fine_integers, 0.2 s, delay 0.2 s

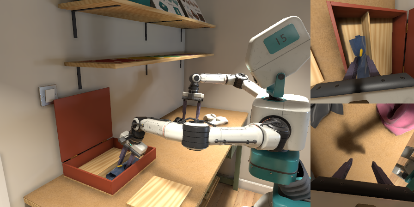R 533 -178 148, -1 24 -97, -100 -1 0, 77. L 656 356 46, 44 -3 -90, 90 1 44, 33. Base. Camera 30 1109 596, 49 -83 -25, -86 -51 -1
53288,-17752,14797,-21041,20829,2648,7667,65611,35567,4563,19475,19610,4191,3259,0,0,0

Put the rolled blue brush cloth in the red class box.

53285,-17766,14796,-21040,20829,2647,7667,64043,35586,7249,19703,19865,3877,3258,0,1,1
